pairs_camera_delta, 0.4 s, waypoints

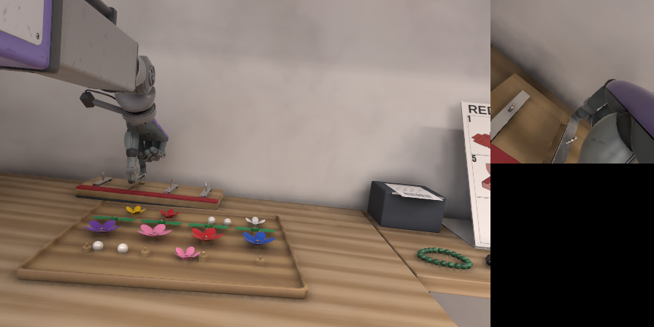R -230 20 830, -9 98 16, 6 -15 99, 39, tips 14 5 122, 15 85 123, 7 33 75, -8 29 68, -17 31 61. Base. Camera 225, 9 -98 -16

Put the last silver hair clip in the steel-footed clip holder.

position x=-1 y=+9 z=+2 grip=-14 thumb thumb_x=+0 thumb_y=+9 thumb_z=+0 index index_x=+0 index_y=-7 index_z=+1 middle middle_x=+0 middle_y=+0 middle_z=+1 ring ring_x=+0 ring_y=+0 ring_z=-1 little little_x=+1 little_y=+0 little_z=+1
